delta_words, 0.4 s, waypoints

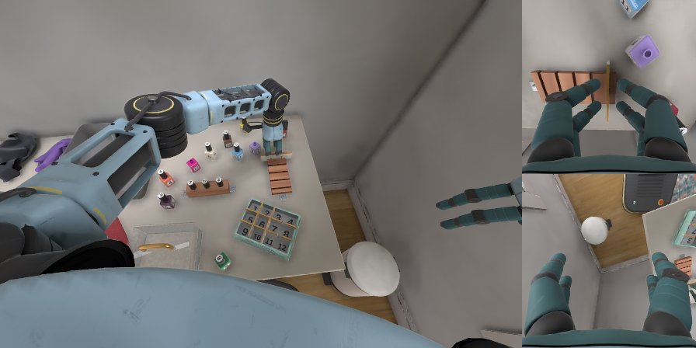R 389 349 114, 0 100 0, -97 0 23, 112, tips 19 -66 131, 19 66 131, -19 66 131, -19 -66 131. L 26 571 462, 0 100 -1, -11 1 99, 21, tips 19 18 131, 19 -19 131, -19 -19 131, -19 19 131. Base. Camera 645, -2 85 53, 100 2 0

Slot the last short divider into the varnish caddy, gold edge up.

R down 1 near 1 tipaway 0t500500500i500500500m500500500r500500500 L down 3 away 1 cw 1t500500499i500499499m500500500r500500500 B500500500
